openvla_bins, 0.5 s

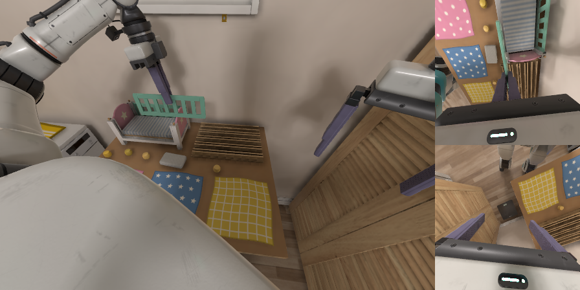R 271 40 275, -1 70 71, -79 -44 43, 128. L -165 -156 495, 18 70 69, 11 -71 70, 6. Base. Head 38 45. Camera 477, 0 -70 -71

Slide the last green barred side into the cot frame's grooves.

128 128 128 128 128 128 255 74 125 132 128 128 128 1 128 128 128 128 128
